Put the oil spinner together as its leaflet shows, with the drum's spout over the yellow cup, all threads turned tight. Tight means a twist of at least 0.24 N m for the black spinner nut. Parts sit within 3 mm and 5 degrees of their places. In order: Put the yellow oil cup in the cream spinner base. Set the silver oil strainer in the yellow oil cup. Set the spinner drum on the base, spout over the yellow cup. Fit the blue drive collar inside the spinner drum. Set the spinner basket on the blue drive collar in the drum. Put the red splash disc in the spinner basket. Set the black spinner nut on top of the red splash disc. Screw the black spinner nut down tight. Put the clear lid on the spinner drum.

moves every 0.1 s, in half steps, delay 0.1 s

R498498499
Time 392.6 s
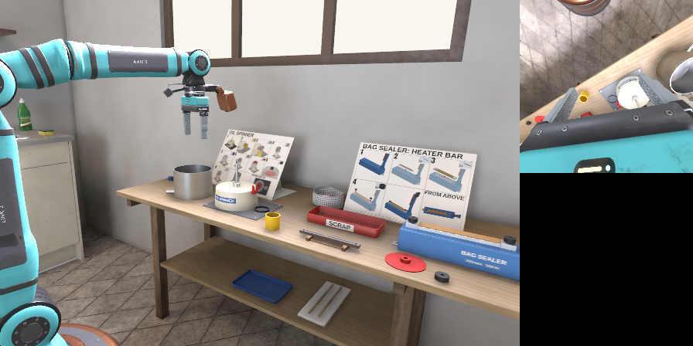C514 R447541531500600500440500580110

E499510
E498535
E496568
E494599
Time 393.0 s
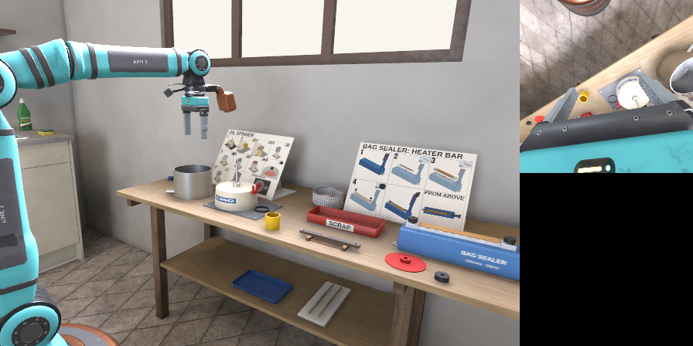C514 R447541531500600500440500580110

E492617
E492617
E493599
E496565
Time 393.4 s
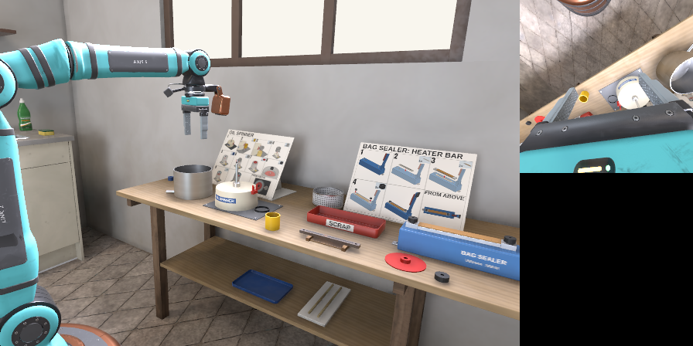C514 R447541531500600500440500580110

hold
hold
hold
hold
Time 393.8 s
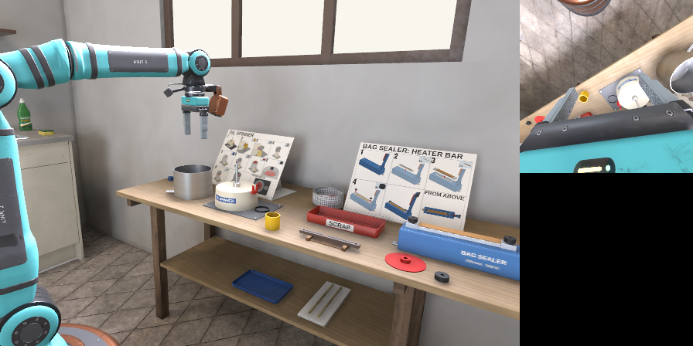C514 R447541531500600500440500580110

hold
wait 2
B506500500
B519500500
B535500500
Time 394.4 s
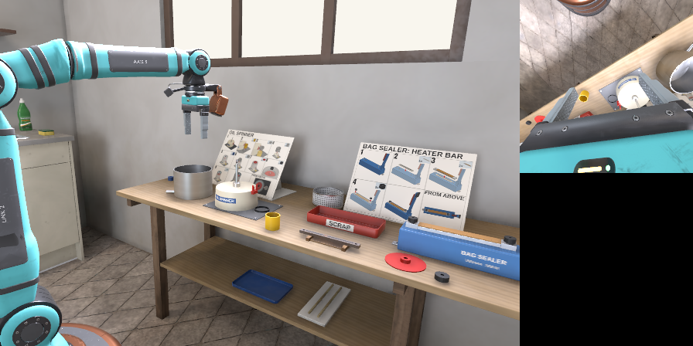C514 R449540533500600500440500580110

B547500500
B555500501
B556500501
B553500500
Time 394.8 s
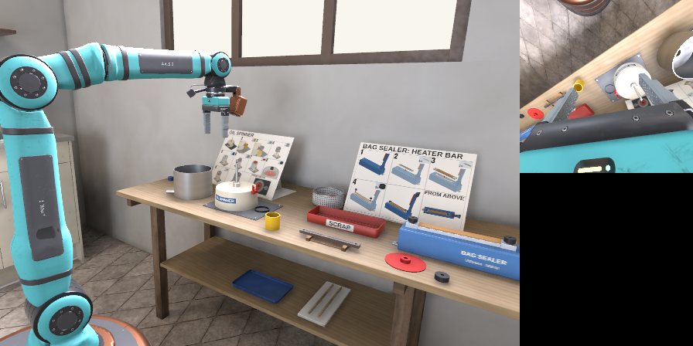C514 R467541547500600500440500580110

B544500500
B532500500
B516500500
hold
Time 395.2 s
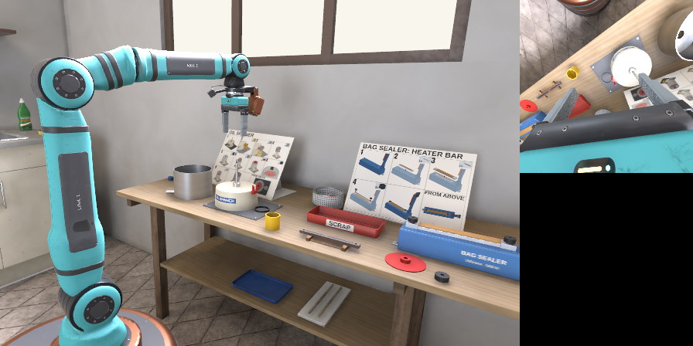C514 R478541555500600500440500580110

hold
hold
hold
hold
